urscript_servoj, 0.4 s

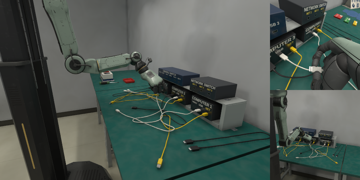R joints -15 2 97 -28 -71 85, 605 62 902, 29 24 -93, 52 -85 -6, 0, tips 16 42 128, 30 67 130, 8 54 76, -13 52 67. Torso joints 794. Base. Camera 392 -838 1211, 6 95 -30, 100 -7 -2
servoj([-0.2626, 0.0311, 1.6846, -0.4931, -1.2419, 1.4766])
rq_move(255)
set_thumb([0.016, 0.042, 0.128])
set_index([0.030, 0.067, 0.130])
set_middle([0.008, 0.054, 0.076])
set_ring([-0.013, 0.052, 0.067])
set_torso([0.794])
set_base([0.000, 0.000, 0.0000])

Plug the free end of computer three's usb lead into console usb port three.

servoj([-0.1195, -0.1687, 1.7614, -0.2804, -0.9720, 1.0538])
set_thumb([0.023, 0.056, 0.121])
set_index([0.027, 0.056, 0.123])
set_middle([0.008, 0.053, 0.076])
set_base([0.000, 0.000, 0.0005])
